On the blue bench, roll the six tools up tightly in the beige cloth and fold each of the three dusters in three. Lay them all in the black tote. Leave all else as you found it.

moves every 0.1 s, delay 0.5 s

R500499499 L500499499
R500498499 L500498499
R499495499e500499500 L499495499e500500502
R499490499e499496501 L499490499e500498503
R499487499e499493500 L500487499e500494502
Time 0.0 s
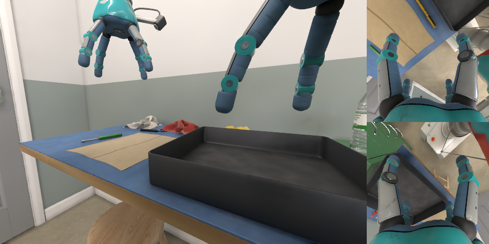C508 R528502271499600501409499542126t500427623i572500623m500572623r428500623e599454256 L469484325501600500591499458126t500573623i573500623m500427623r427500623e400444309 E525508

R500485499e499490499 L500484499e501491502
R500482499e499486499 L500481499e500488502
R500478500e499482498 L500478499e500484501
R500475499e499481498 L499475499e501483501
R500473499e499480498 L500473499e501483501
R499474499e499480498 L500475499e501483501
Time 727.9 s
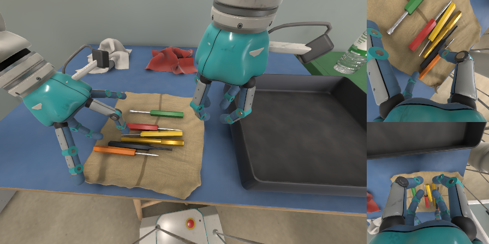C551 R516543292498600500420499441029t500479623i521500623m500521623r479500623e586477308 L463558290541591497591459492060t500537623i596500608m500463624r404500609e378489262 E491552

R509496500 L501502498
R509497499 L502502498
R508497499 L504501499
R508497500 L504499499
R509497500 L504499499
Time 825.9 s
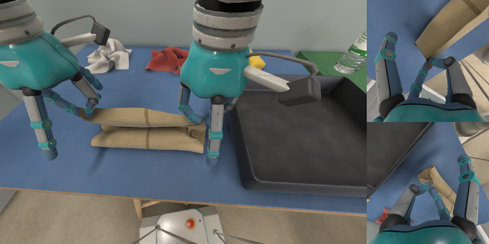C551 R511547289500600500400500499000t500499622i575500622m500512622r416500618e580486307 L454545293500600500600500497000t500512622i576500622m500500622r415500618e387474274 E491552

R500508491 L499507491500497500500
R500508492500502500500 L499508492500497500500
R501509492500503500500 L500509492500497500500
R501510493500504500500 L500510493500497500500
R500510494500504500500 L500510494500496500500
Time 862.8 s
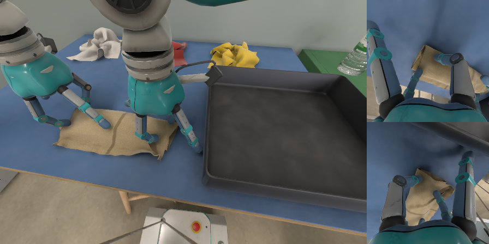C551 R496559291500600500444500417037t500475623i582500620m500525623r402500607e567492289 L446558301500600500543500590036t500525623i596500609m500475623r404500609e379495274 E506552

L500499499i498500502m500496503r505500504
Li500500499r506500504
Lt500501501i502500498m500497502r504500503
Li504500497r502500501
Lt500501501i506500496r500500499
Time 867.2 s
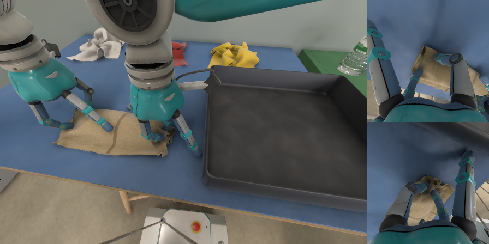C551 R496562291500600500444500417002t500495622i582500619m500511624r402500607e566493288 L446560300501600500543500590036t500525623i598500607m500476623r402500606e380496274 E506552

Lt500482498m500511500
Ri502500499 Lt500484496m500513497
Lm500514496
Ri501500499 Lm500512496
hold
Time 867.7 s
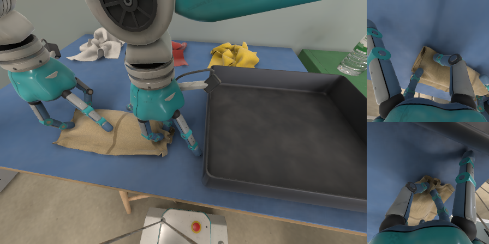C551 R496562291500600500444500417002t500495622i582500619m500511624r402500607e566493288 L446560300501600500543500590017t500513623i598500607m500483623r402500606e380496274 E506552

Ri498500501 Lm500509496
Ri495500502
Ri494500502
hold
hold
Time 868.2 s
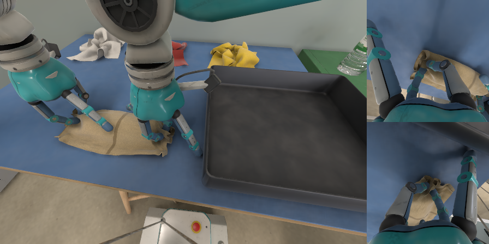C551 R496562291500600500444500417002t500495622i583500619m500511624r402500607e566493288 L446560300501600500543500590001t500505622i598500607m500491623r402500606e380496274 E506552

Rt500512491m500485490
hold
Rm500484490
Rm500483489
hold
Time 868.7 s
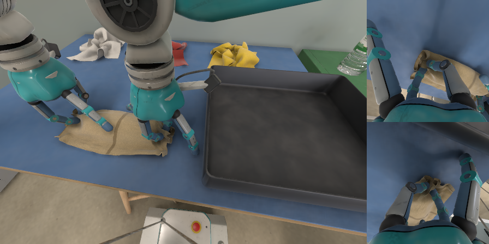C551 R496562291500600500444500417002t500495622i576500621m500511624r402500607e566493288 L446560300500600500543500590001t500505622i598500607m500491623r402500606e380496274 E506552

hold
hold
hold
hold
Lt500488491m500514491
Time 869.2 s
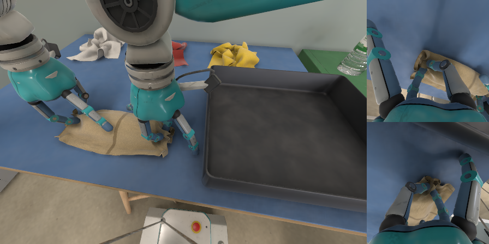C551 R496562291500600500444500417002t500497620i576500621m500511623r402500607e566493288 L446560300501600500543500590001t500505622i598500607m500491623r402500606e380496274 E506552

hold
hold
Lm500515490
hold
hold
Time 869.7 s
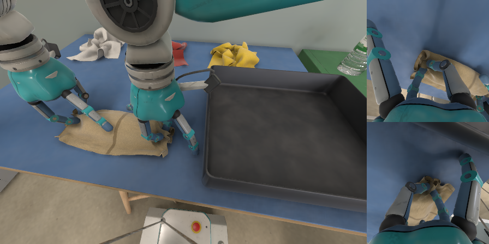C551 R496562291500600500444500417002t500497620i576500621m500511623r402500607e566493288 L446560300501600500543500590000t500505621i598500607m500491623r402500606e380496274 E506552

hold
Lm500516490
hold
hold
hold
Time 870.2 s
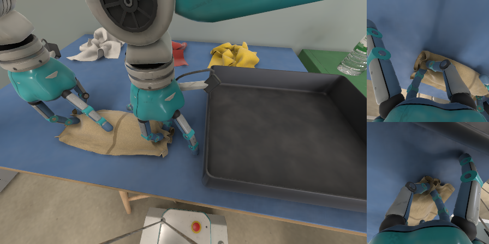C551 R496562291500600500444500417002t500497620i576500621m500511623r402500607e566493288 L446560300501600500543500590000t500504620i598500607m500490622r402500606e380496274 E506552

hold
R500497500 L500497499
R499494500 L500495499
R499493500 L501493499
R499493500 L501493499
